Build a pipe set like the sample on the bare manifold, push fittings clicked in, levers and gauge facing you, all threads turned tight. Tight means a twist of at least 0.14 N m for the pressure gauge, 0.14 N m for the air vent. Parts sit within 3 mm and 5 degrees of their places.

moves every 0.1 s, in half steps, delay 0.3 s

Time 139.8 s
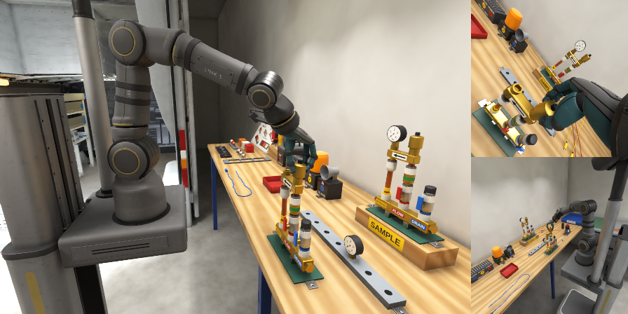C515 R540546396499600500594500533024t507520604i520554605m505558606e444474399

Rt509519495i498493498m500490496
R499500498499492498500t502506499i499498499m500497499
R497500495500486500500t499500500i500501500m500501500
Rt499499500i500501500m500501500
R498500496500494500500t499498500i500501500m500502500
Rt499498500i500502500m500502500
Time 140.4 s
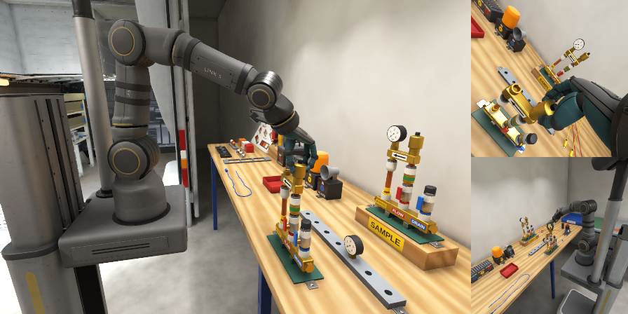C515 R540546395500600500594500535025t508519604i521555605m505559606e444474399

Rt500495500i500507500m500505500
R499500507498504501500t503493500i499512500m500508500
R496500515496510500500t504495500m500506500
R492500530490518498500t504497500i499505500
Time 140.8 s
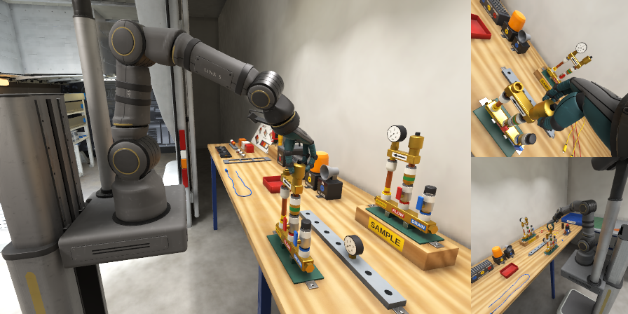C515 R539546395500600500592500539030t507517604i521557605m505561606e444474399

R489502538488524497500
R490512540487524495500i500499500
R492522535489520496500t501500500
R495538522494512496500
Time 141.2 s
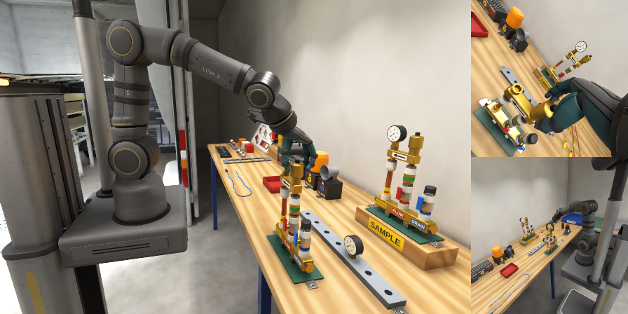C515 R539546397500600497594501534044t511511604i520568605m505568606e442473399

R499546512
R499548503
R500540500500502500500
R501524497
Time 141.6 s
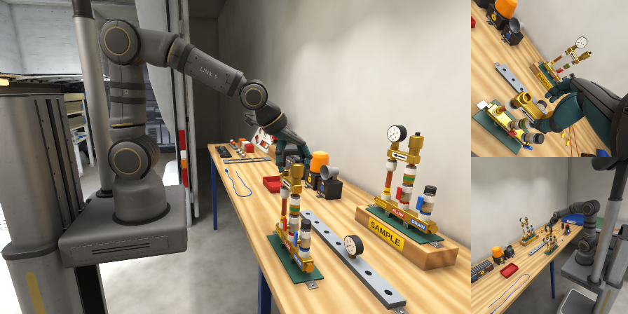C515 R537551403502599490598500521045t512511604i520568605m505568606e440473400

hold
hold
hold
hold
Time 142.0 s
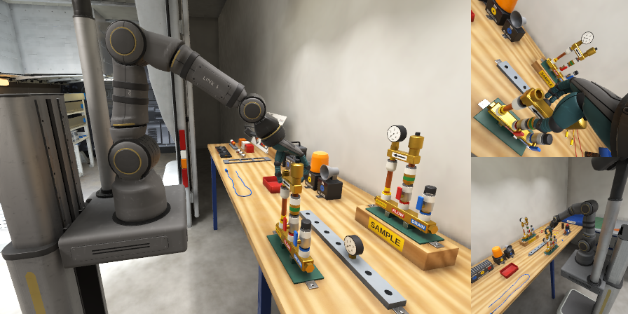C515 R537557404502599490598500520044t512511604i520568605m505568606e442473400

hold
R503500501
hold
hold
R502500499
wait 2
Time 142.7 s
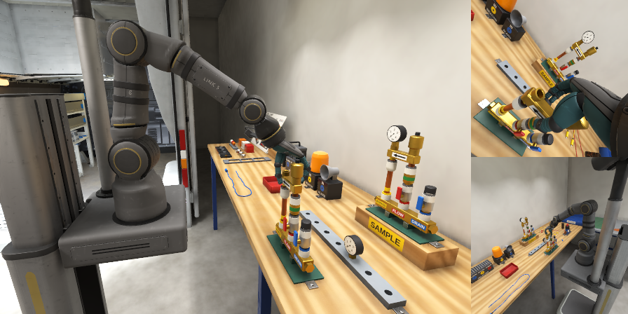C515 R537557404502599490598500520044t512511604i520568605m505568606e442473400

Rt500505500i500495500m500494499
R499502498
Rt500505500i500495500m500494500
Rt500504500i500494500m500495500
R500508500t500504500i500495500m500495500
R500516500t500504500i500494500m500495500
R500522500t500504500i500494500m500495500
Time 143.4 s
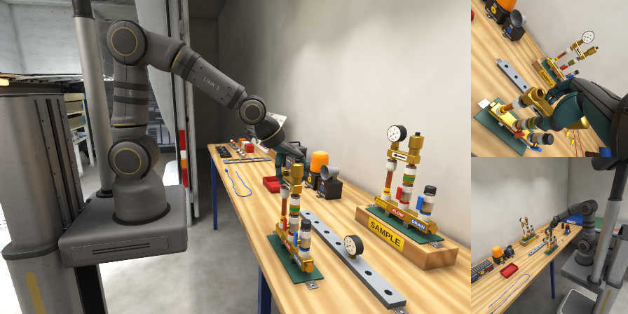C515 R537557404502599490598500520034t513516604i520562605m505562605e442473400

R499524498t500504500i500496500m500495500
R499520498t500504500i500500499m500501500
R497516499t500504500
R497510499t500499500i500498499m500498499
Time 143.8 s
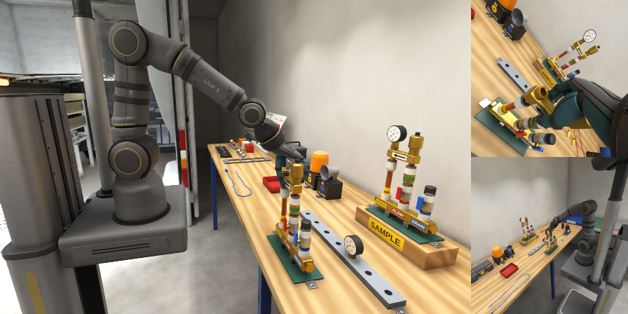C515 R537560404502599490598500520023t513520604i520556606m505556605e444474400

Rt501516495i499489498m500489497
Rt504531485i497481494m499482492
Rt506539476i496477490m499479488
Rt505533480m499484491
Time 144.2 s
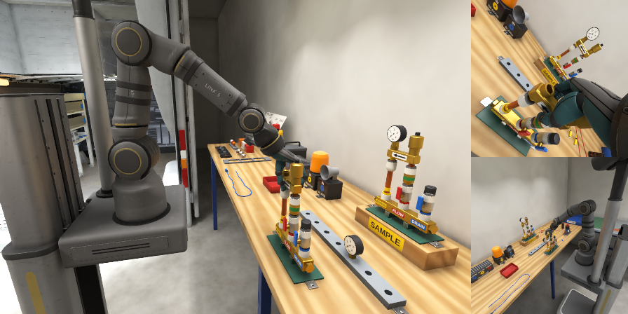C515 R537563404502599490598500520020t513523604i520555605m505556605e445474400

Rt503524487i497485494m500490495
Rt501507497i498497499m501498500
R502490499t500498501i500502501m501504502
Rt500498500i501503501m501504501
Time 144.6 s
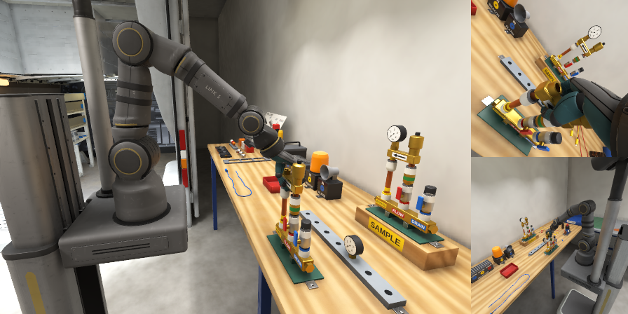C515 R536564403502599490598501520000t514534600i520548603m503545600e445474400

Rt500499500m501504501
Rt500499500i500502500m500503500
Rt500495500i500507500m500508500
Rt500488501i500511500m500512500
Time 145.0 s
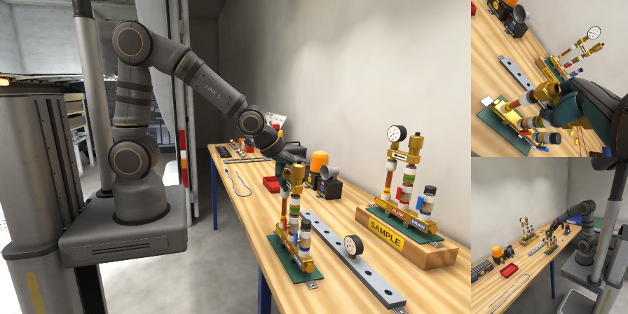C515 R537563403502599490598500520008t513529602i519551604m505549603e445474400

Rt500486502i501510501m500513501
Rt500488501m500509501
Rt500497501i500502501m500502501
hold
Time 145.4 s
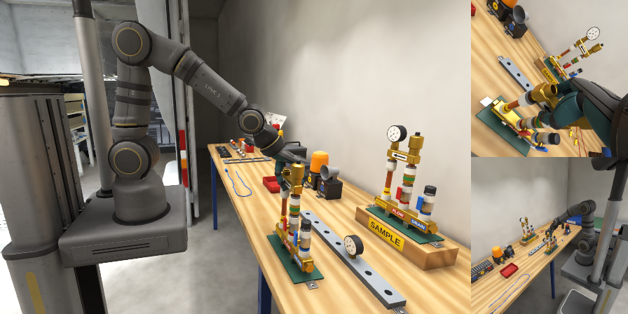C515 R537562403502599490598500520027t513521603i519560604m505560604e445474400

R500498500m500498500
R502490499m500499500
R502480499
R504474498
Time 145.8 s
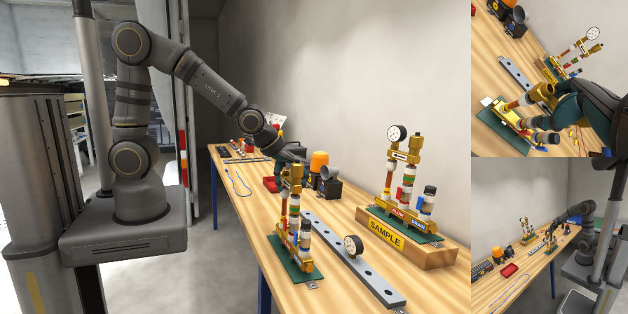C515 R537563403502599490598500520037t513515604i520564606m505565605e445474400

R504472498
hold
R503490501
hold
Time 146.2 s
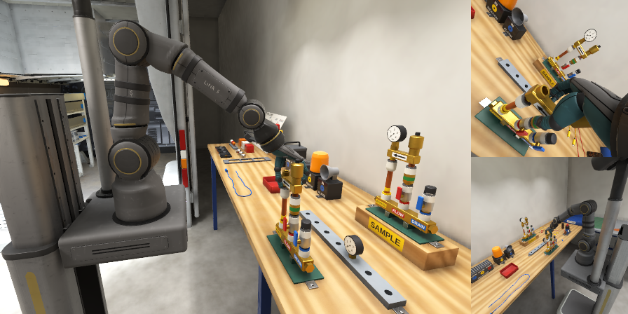C515 R537559403502599490598500520036t513515605i520564606m505564605e443473400

hold
hold
Rt500503500i500497500m500498501
Rt500505500i500494500m500496501
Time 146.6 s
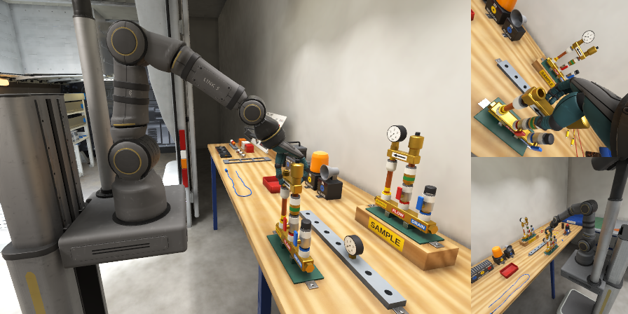C515 R537557404502599490598500520036t513515605i520564606m505564605e442473400

Rm500495500
Rt499505500i500494500m500494500
Rt499504500i500494500m500494500
Rt500504500i500494500m500495500
Rt500505500i500500499m500494500
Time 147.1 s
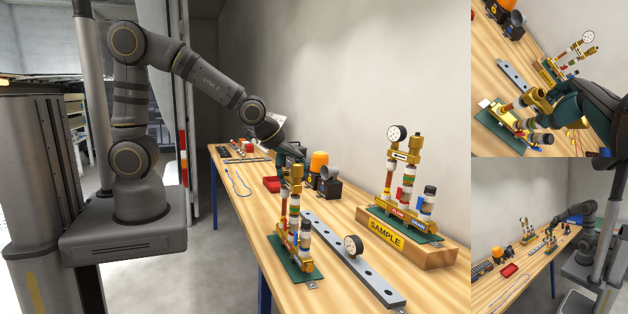C515 R537558404502599490598500520026t513520605i520558606m505559605e442473400

Rt501509498i499494498m500495498
Rt503526490i498485495m500488494
Rt505539479i497477491m499480489
Rt506541475i497476489m499478488
Rt506542475i496475489m498477488
hold
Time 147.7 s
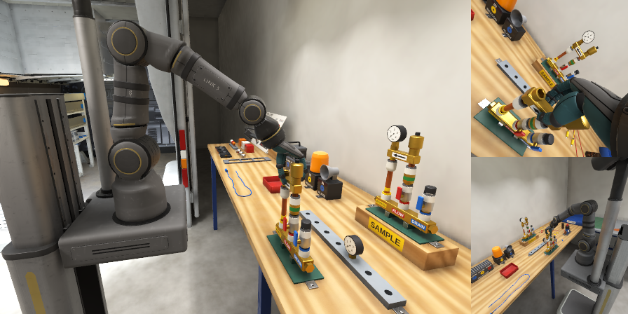C515 R537558404502599490598500520018t513524604i520554605m506555605e442473400

hold
Rt506542474
hold
hold
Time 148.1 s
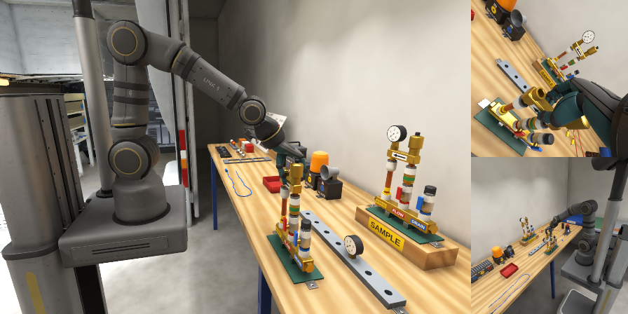C515 R537558404502599490598500520017t513524604i520554605m507554605e442473400

R500506500
R500514500
R497520499
R497526499
R497532499
R497536499
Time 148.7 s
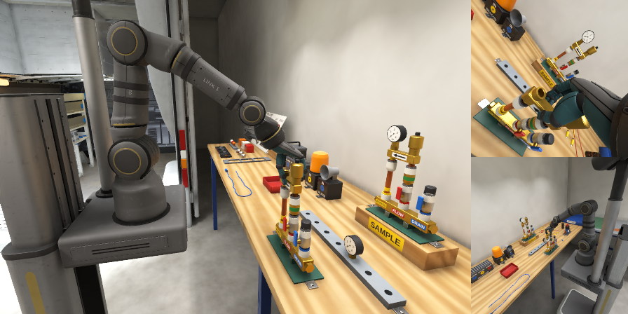C515 R537558403503599490598499520017t513525604i520554605m507554605e442473400

R497536499
hold
hold
hold
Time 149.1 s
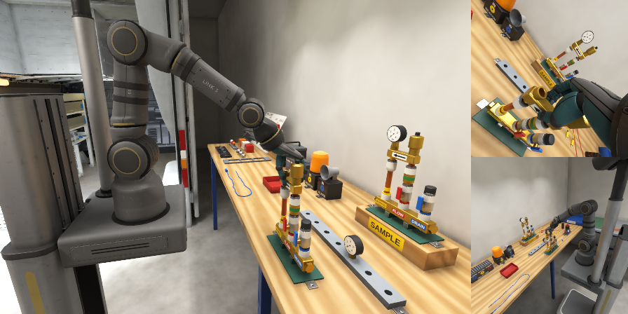C515 R537559403504599490598498520017t513524604i520554605m507554605e443473400

R498520501
R498510501
R498500501
R498492501
R498492501
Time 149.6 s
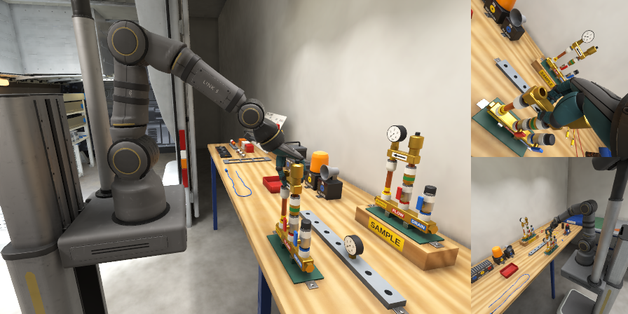C515 R537559403504599490598499520017t513524604i520554605m507554605e443474400

hold
hold
R500496500t504534483i497481493m497483492
R500500500t501513496i499493498m499494498
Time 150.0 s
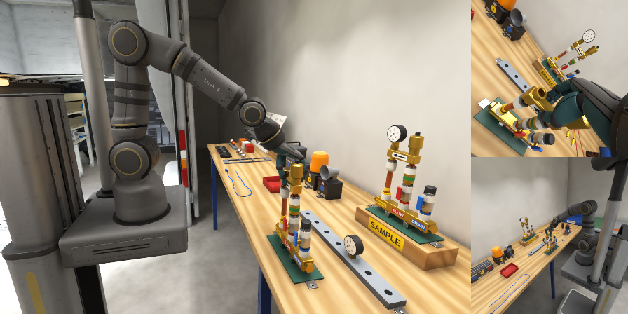C515 R537558403502599490598500520017t513524604i520554605m507554605e442474400

Rt500499500i500501500m501500500
Rt500499500m501501500
Rt500499500i500502500m501502500
R500496500t500499500i500502500m500502500
R500480500t500494499i500505499m500505499
R502456499t500492500i500509500m499509500
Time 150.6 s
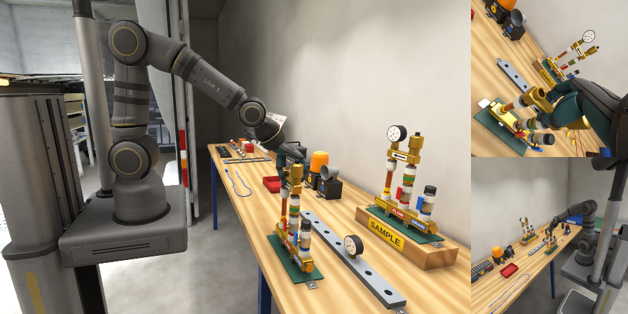C515 R537558404502599490598500520022t513522605i520556606m507556605e443473400

R505424497t500494500i500506500m499506500
R511402495503500501500i500502500m498502500
R533398485508498503500t500499500
R556412474515500504500t500501500
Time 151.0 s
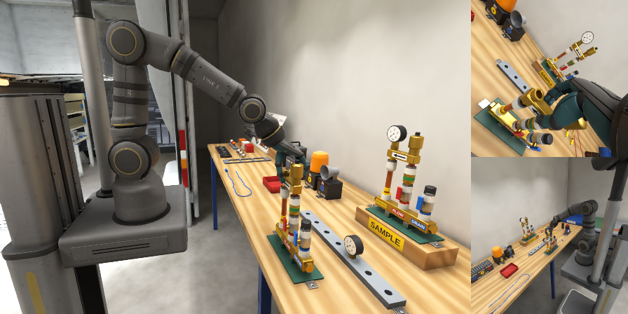C515 R537554404502599490598500520035t513516604i520563605m507563605e440473400

R588450461522500505500t500501500
R606490453525500506500
R613526449527500505500
R611548450527500505500
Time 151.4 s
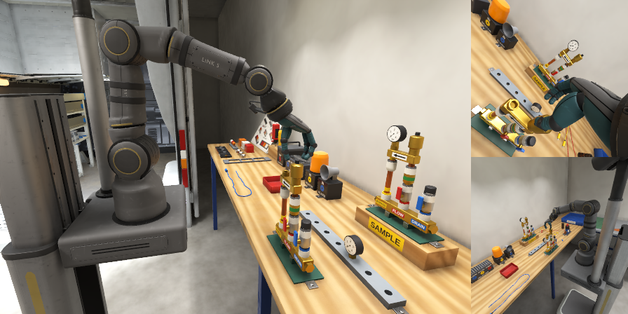C515 R543537401501600495598500521036t513515604i520564605m505564605e444474400

R598566454524500504500
R585578460521500503500
R567590469516500501500
R553596477513500500500
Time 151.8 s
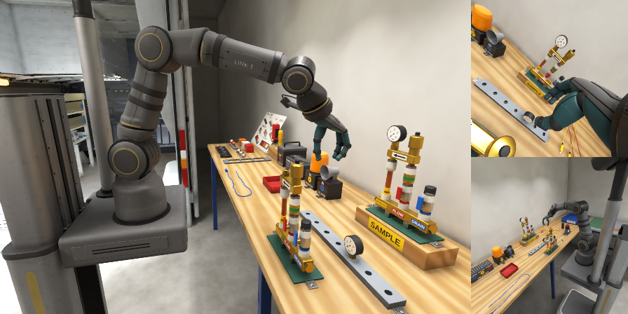C515 R562541393497599511598501521036t513515604i520564605m505564605e467481396

R541600483509500500500
R531598486507502501500
R522596490506502499500
R514594493
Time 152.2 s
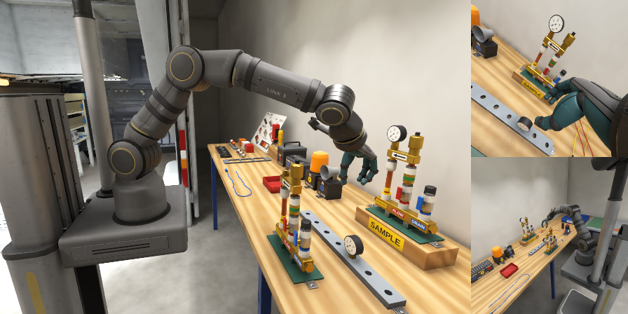C515 R574556387495598521598500522036t513515604i520564605m505564605e480491390

R511592495502500499500
R507588497
R504574498
R501556497
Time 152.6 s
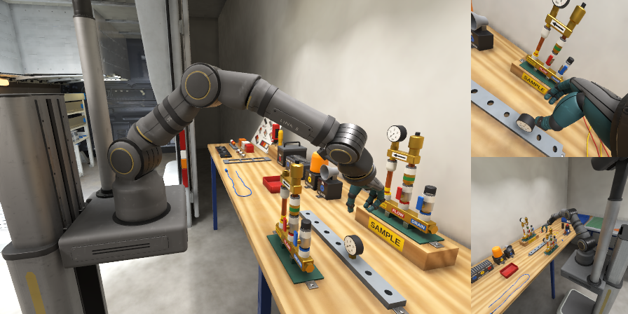C515 R577573386495597525598500521036t513515604i520564605m505564605e486499386

R500532500502500499500
hold
hold
hold
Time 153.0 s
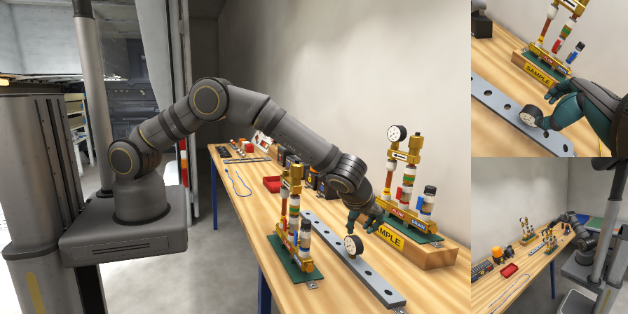C515 R578586385495597525598500521036t513515604i520564605m505564605e489505384

hold
hold
hold
R498498501
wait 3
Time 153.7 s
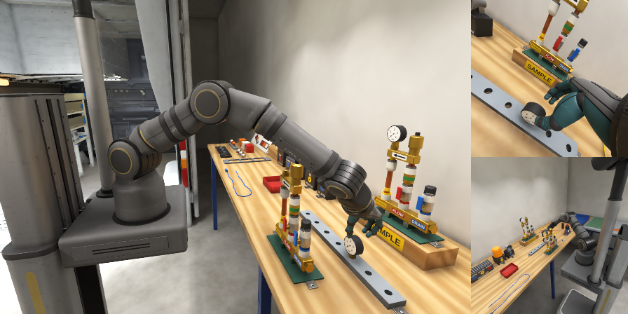C515 R578587386495597525598500521036t513515604i520564605m505564605e489505383

R499510503t500502500i500498500m500498500
R500522504t500505500
R499536507t500501500
R497540508498502501500t500505500i500497500m500498500
R497536508t500501500i500498500
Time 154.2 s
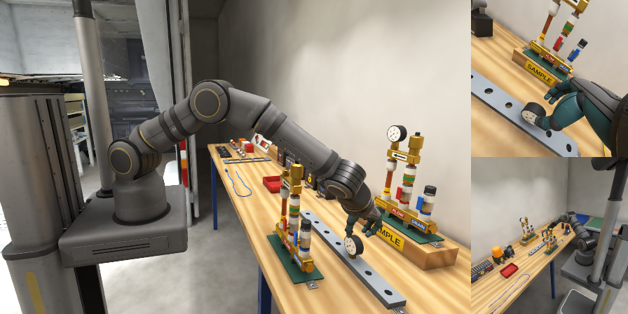C515 R578588386495597525598500521034t513516604i520563605m505563605e490505383

R497528508t500504500i500495500m500495500
R500518504500500500500t500504500i500495500
R500512500t500504500i500495500m500495500
Rt500504500i500495500m500495500
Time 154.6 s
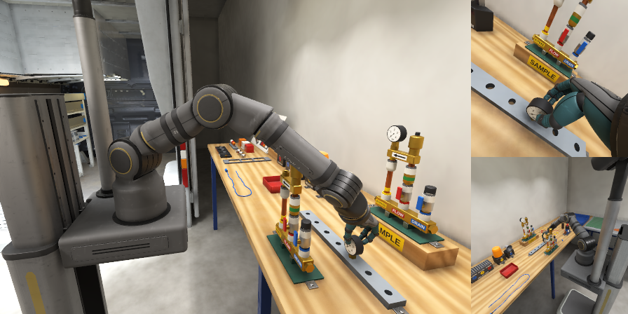C515 R577594387495597525598500520028t513520604i520560605m505560605e491508383

R500502500t500504500i500499500m500495500
Rt500503499i500498499m500499499
Rt501511497i499495498m500496498
Rt501517494i499491497m500493496
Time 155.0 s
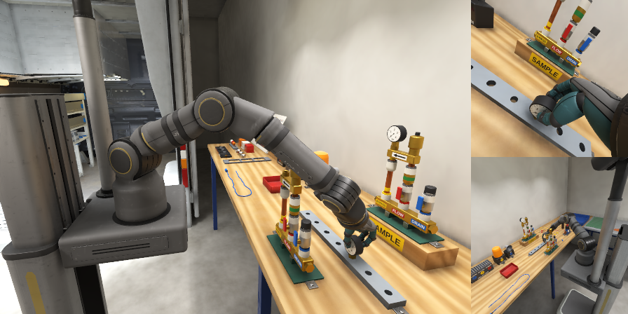C515 R578596387495597525598500520020t513523605i520555606m505555605e491508383

R500496500t501518494m500492497
R500478500i499490497m499492497
R500454500
R498422501t502517494m499491497
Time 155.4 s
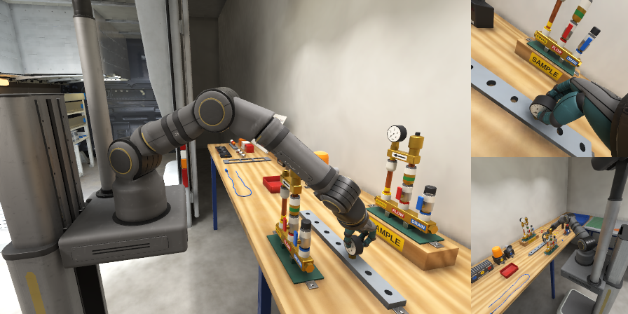C515 R577596388495597525598500520017t513525604i520554605m506555605e491508383

R495396503
R486378507
R477372513
R466374518500502500500
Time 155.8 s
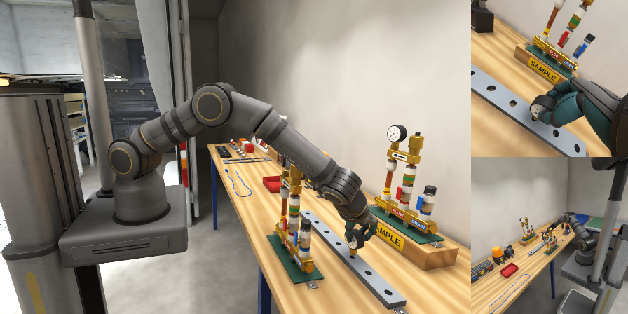C515 R577588388495597525598500520017t513525604i520554605m505554605e488502385

R456380523
R440390532501502502500
R427400538501502502500
R414414547501504502500
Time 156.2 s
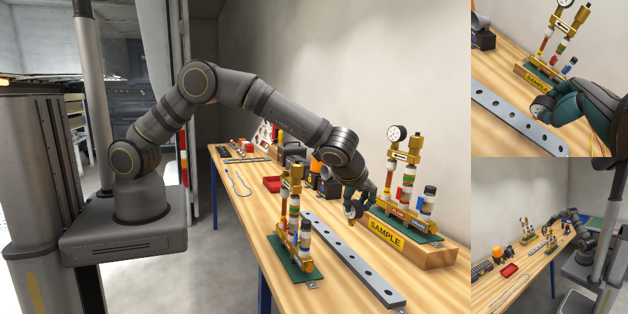C515 R573566390495597525598500520017t513525604i520554605m505554605e479490390

R406424550
R403434552500504500500
R402440550
R406450548499502503500
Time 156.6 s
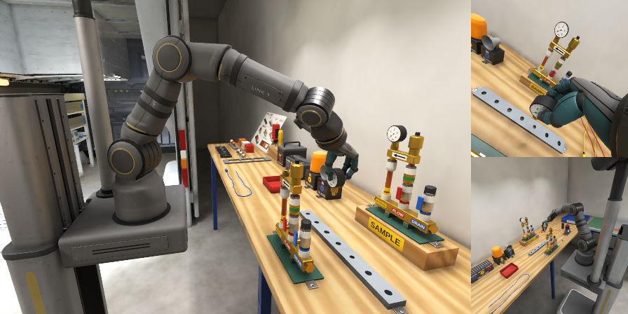C515 R560549397496597525598500518017t513525604i520554605m505554605e462479395

R413462545499502503500
R435482535499502503500
R456502525501502502500
R479508512
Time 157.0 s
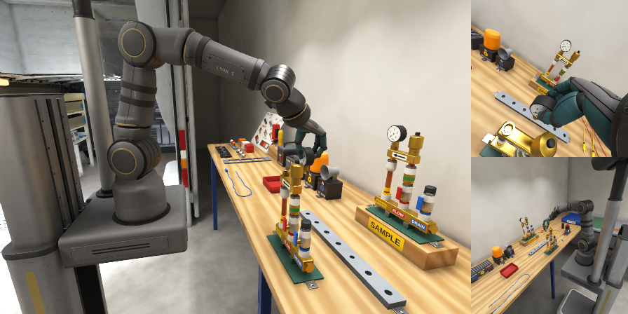C515 R545539405496597525599499516017t513525604i520554605m505554605e447474399

R494506505
hold
hold
hold
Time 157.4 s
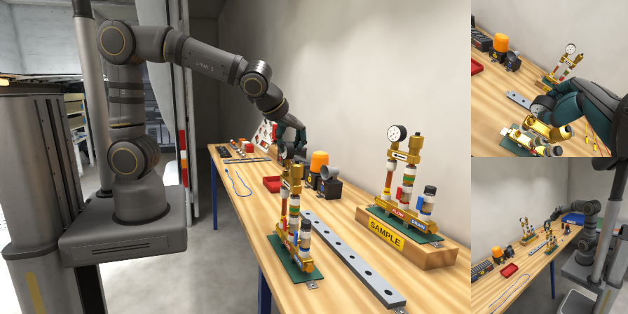C515 R536538411496597525599500514017t513525604i520554605m505554605e437473400

hold
hold
R502500499
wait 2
R501504497499502498500
R501508497500502496500
R501512497
R502512499
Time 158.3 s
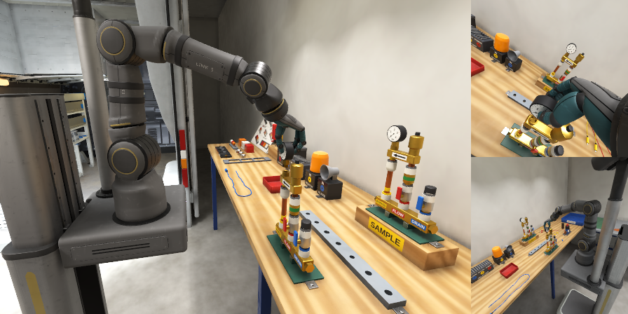C515 R536538411496597525599501515017t513525604i520554605m505554605e437473400

R502514499
R502514499
R502514499
R502514499
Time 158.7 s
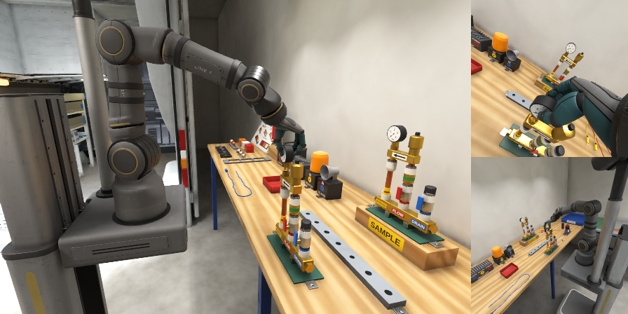C515 R536540411498597525599499514017t513525604i520554605m505554605e437473400

hold
hold
hold
Rt501509498i499495499m500496499
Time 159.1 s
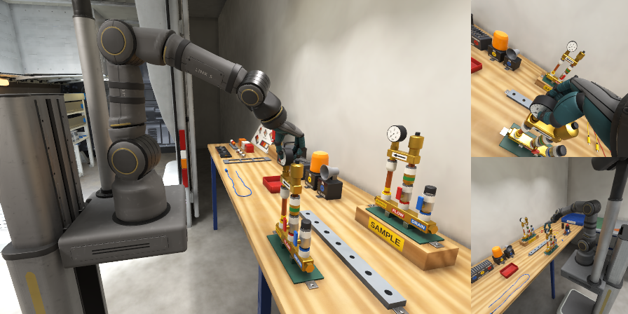C515 R536542411498597525599498514017t513525604i520554605m505554605e438473400

R502502499t499500500i499500500m500499500
R502500499t500499500i500501500m500501500
Rt500499500i500502500m500502500
Rt500499500i500502500m500502500
R501498502t500498500i500503500m500503500
R504492509501492502500t500491500i500508500m500508500
R507486519501486502500t500486500i500513500m500513500
R511488528501486502500t500485500i500515500m500515500
R517494532
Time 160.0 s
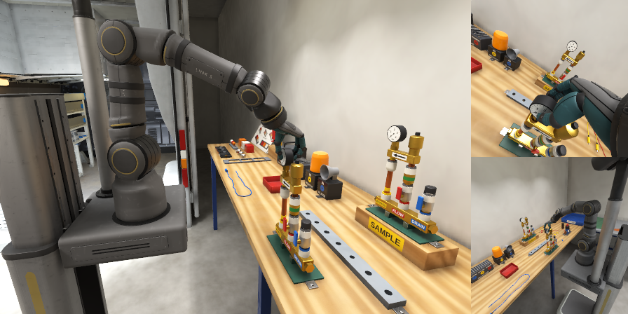C515 R536542411498597525599499514024t513521604i520558605m505558605e438473400

R536498534
R555500532i500502500
R565500516m500501500
R564502495t500501500
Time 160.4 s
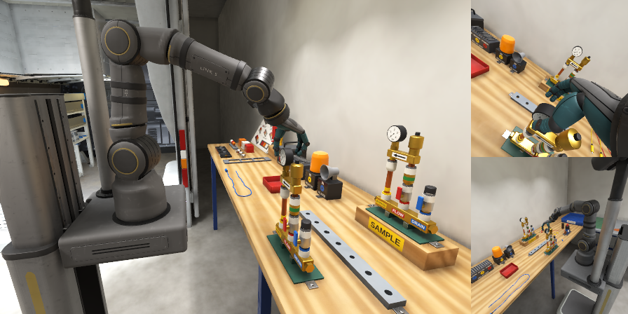C515 R537540415495597525598500521053t513506604i520572605m505572605e440473400

R550500470
R535502453t497502500
R511502444t496502500
R492502444t495501500
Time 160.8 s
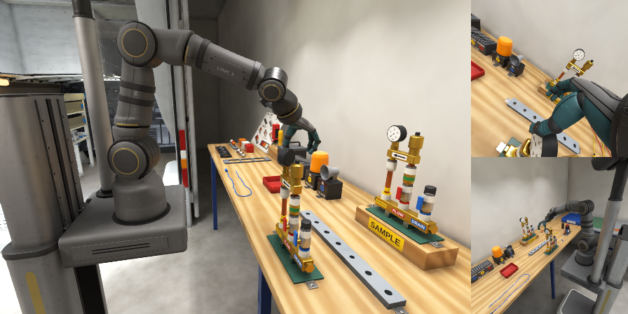C515 R548540418495597525598500521059t516502604i520574605m505574605e451475400

R470500454
R456500468t497499500
R448500489t498498500
R448500507t499497500
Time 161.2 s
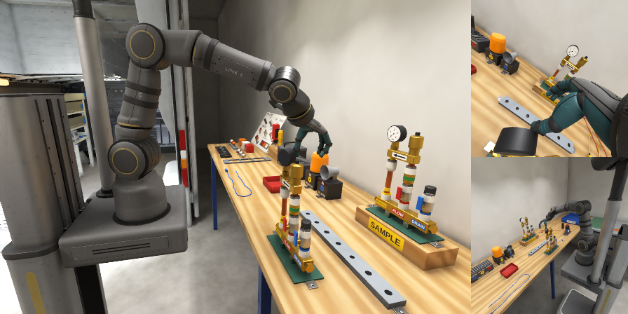C515 R550541409495597525598500520056t513506604i520574605m505574605e452475398

R457500527t500496500
R468500541t501496500
R489500552t502496500
R508500554t503498500
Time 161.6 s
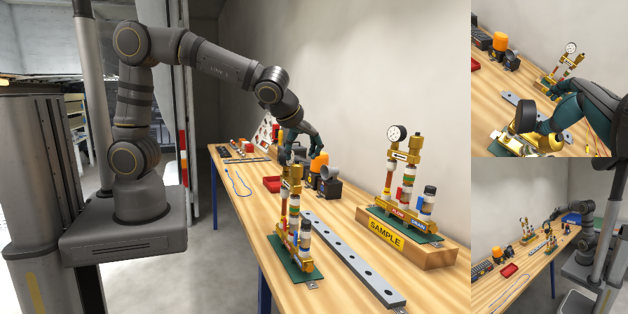C515 R541541407496597525598499520056t510506605i520574605m505574605e443474399

R528500546t504499500
R542500533t505501500
R552500513
R553500495t503504500
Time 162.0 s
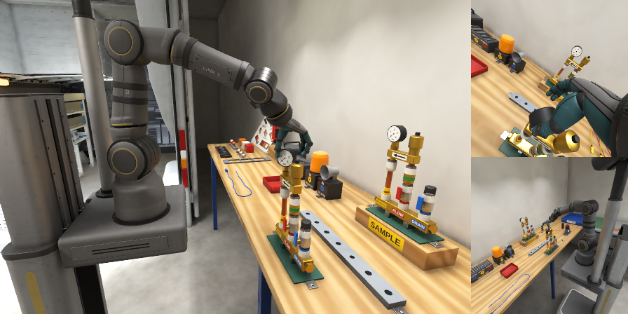C515 R539541415495597525598499521060t509502604i520574605m505574605e442473400

R548500475t501505500
R538502458t499505501
R518502448t496504501
R498502444t495502500
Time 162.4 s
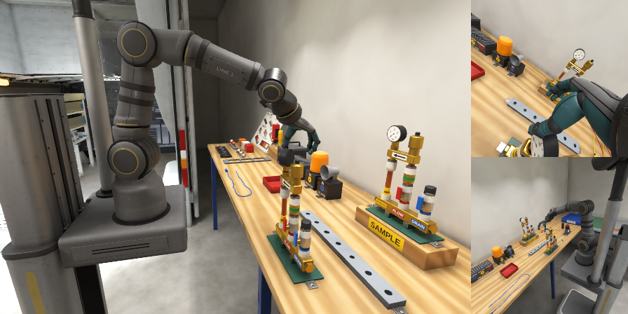C515 R548541418495597525598500521060t517501604i520574605m505574605e451475400

R476500449t494500500
R463500462
R451500481t497497500
R447500500
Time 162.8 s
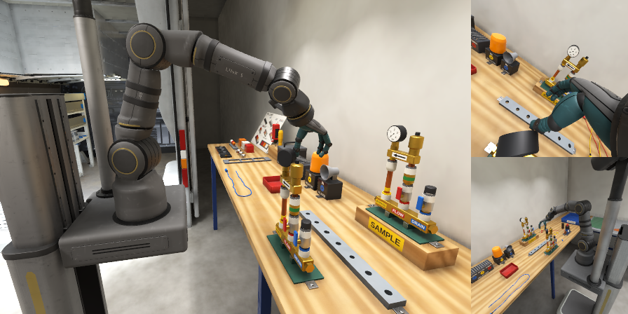C515 R550541410495597525598500520054t515507605i520574605m505574605e452475398

R452500520t499495499
R462500537
R482500551t501495499
R501500555t503497500
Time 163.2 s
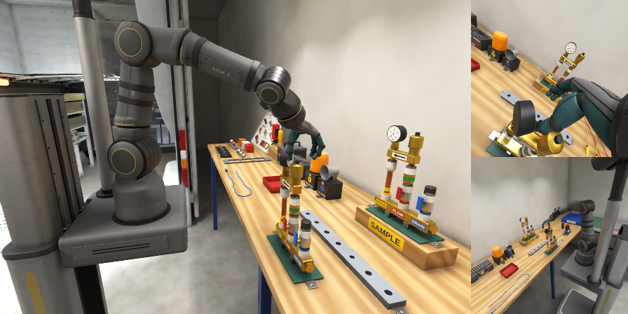C515 R543541406495597525598499520054t511507605i520574605m505574605e446474399

R523500549
R539500537t504500501
R550502521t504502501
R554502501
